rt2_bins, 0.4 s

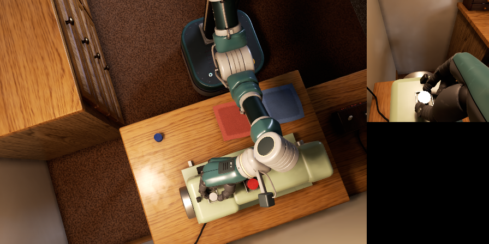R 637 -345 287, 48 -25 -84, -44 -90 1, 10, tips 16 28 124, 16 62 125, 6 43 72, -10 41 64, -21 39 58. Camera 552 -387 1120, -14 4 -99, 32 95 -1

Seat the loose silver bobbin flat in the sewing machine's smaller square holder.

0 128 128 128 128 128 128 197 127 123 128 127 135 128 128 128 128 128 128 128 128 128 128
